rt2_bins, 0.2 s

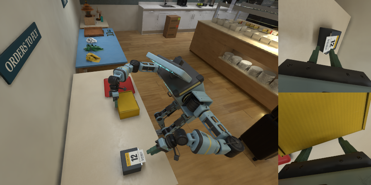R 645 -23 74, 7 24 -97, -3 97 24, 88. L 510 459 104, 77 -6 -63, 63 -5 78, 33. Base. Camera 712 734 893, -25 -69 -68, -95 30 5

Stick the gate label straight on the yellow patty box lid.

0 128 128 128 128 128 128 51 128 134 127 129 127 129 178 128 128 128
